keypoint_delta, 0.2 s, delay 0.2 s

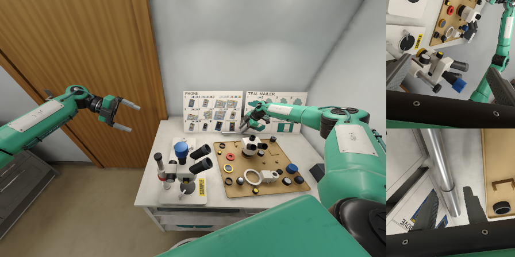R 340 620 661, -40 91 6, -3 5 -100, 37. L -270 359 450, 86 50 -3, 50 -83 25, 110. Base. Camera 686, 0 68 73, 100 0 0

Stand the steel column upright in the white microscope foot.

R508509510473490487474483487 L500500500 B500500500
